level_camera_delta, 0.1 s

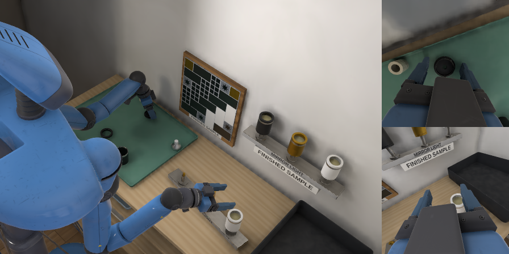R 232 1341 919, 90 32 30, 32 0 -95, 72. L -77 1543 1539, 28 96 9, 29 0 -96, 77. Base. Camera 1573, 5 73 68, 100 -8 0

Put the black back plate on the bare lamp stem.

R500500500 L500509500500500500500 B500500500
